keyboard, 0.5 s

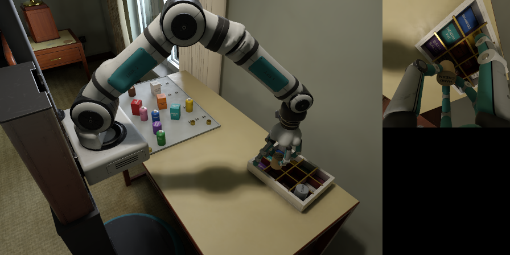R 316 672 641, 0 100 0, 60 0 -80, 36, tips 0 -26 146, 89 -29 145, 15 21 146, -15 21 146, -89 -29 145. Base. Camera 799, 0 64 77, 100 0 0

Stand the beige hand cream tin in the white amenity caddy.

> a3 f28 s2 k1 x15 middle 1 0 1
